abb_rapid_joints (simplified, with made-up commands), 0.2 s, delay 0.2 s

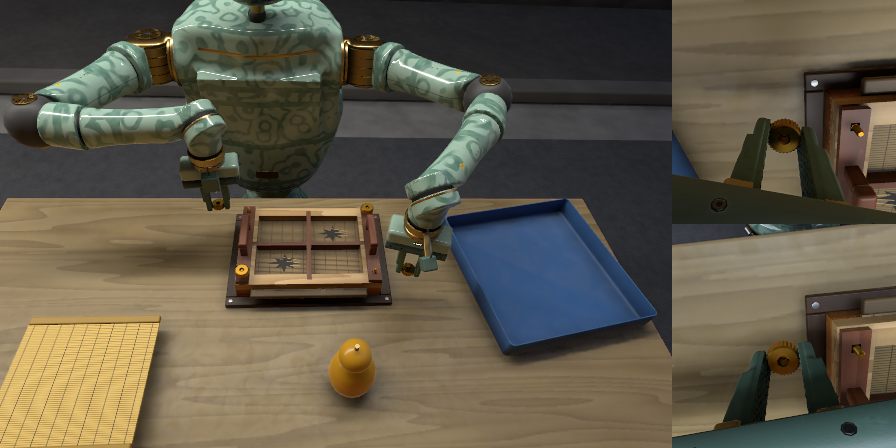R joints 104 32 -90 126 130 -109 -58, 356 -89 86, 1 1 -100, -13 99 1, 26. L joints 112 49 -105 89 133 -104 53, 533 302 87, -1 -1 -100, -29 -96 1, 25. Torso joints 321. Base. Camera 1026 94 800, -65 7 -76, 5 100 5
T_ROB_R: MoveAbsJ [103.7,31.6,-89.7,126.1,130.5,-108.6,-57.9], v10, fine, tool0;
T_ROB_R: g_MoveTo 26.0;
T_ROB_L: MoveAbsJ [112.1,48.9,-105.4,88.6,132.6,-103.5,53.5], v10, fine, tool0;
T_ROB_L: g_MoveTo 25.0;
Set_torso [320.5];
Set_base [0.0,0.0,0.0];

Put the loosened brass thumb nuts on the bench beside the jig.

T_ROB_R: MoveAbsJ [107.3,32.1,-100.4,127.2,122.1,-96.6,-13.1], v300, fine, tool0;
T_ROB_R: g_MoveTo 12.3;
T_ROB_L: MoveAbsJ [101.2,50.5,-95.5,88.9,125.5,-105.3,5.3], v300, fine, tool0;
T_ROB_L: g_MoveTo 12.1;
Set_base [0.0,-0.2,0.0];
